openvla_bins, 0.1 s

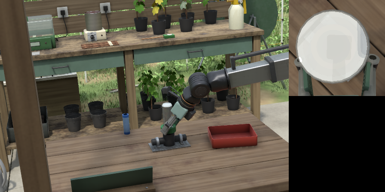R 93 121 1836, -44 70 56, 52 -30 80, 56. Base. Camera 770, -7 -95 -31

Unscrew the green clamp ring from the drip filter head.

128 128 128 126 101 119 124 128 128 128
